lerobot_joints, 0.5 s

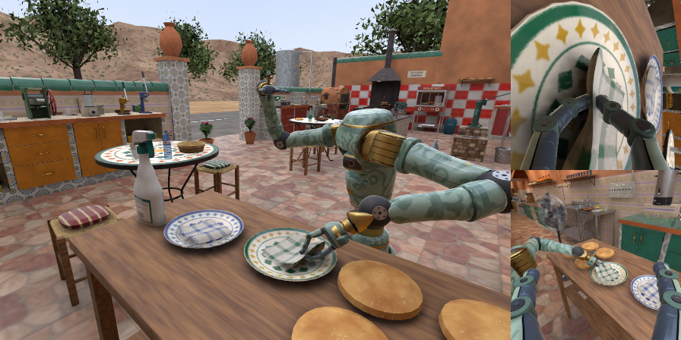R joints 79 33 -10 100 -56 81 -109, 367 -91 1172, -8 99 -7, 100 8 2, 83, tips 0 -50 96, 0 49 97. L joints 113 116 -118 124 -122 26 -1, 361 399 834, 84 -2 -55, 50 -41 77, 0, tips 0 4 97, 0 -7 98. Torso joints 247. Camera 509 889 1167, -8 -96 -28, -100 8 0
{"right_j1.pos": 78.8, "right_j2.pos": 32.6, "right_j3.pos": -10.1, "right_j4.pos": 100.1, "right_j5.pos": -55.5, "right_j6.pos": 81.4, "right_j7.pos": -108.6, "right_grip.pos": 100, "right_thumb_x.pos": 0.0, "right_thumb_y.pos": -49.5, "right_thumb_z.pos": 96.4, "right_index_x.pos": 0.0, "right_index_y.pos": 49.0, "right_index_z.pos": 96.9, "left_j1.pos": 113.1, "left_j2.pos": 116.0, "left_j3.pos": -117.8, "left_j4.pos": 124.4, "left_j5.pos": -122.5, "left_j6.pos": 26.1, "left_j7.pos": -1.1, "left_grip.pos": 0, "left_thumb_x.pos": 0.0, "left_thumb_y.pos": 4.0, "left_thumb_z.pos": 97.3, "left_index_x.pos": 0.0, "left_index_y.pos": -7.3, "left_index_z.pos": 97.6, "t1.pos": 246.7}

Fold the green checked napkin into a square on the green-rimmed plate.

{"right_j1.pos": 78.8, "right_j2.pos": 32.6, "right_j3.pos": -10.1, "right_j4.pos": 100.1, "right_j5.pos": -55.5, "right_j6.pos": 81.4, "right_j7.pos": -108.6, "right_grip.pos": 100, "right_thumb_x.pos": 0.0, "right_thumb_y.pos": -49.5, "right_thumb_z.pos": 96.5, "right_index_x.pos": 0.0, "right_index_y.pos": 49.0, "right_index_z.pos": 96.9, "left_j1.pos": 112.4, "left_j2.pos": 115.2, "left_j3.pos": -117.1, "left_j4.pos": 122.9, "left_j5.pos": -120.7, "left_j6.pos": 25.4, "left_j7.pos": -2.4, "left_grip.pos": 0, "left_thumb_x.pos": 0.0, "left_thumb_y.pos": -11.4, "left_thumb_z.pos": 88.8, "left_index_x.pos": 0.0, "left_index_y.pos": 15.2, "left_index_z.pos": 84.9, "t1.pos": 246.7}
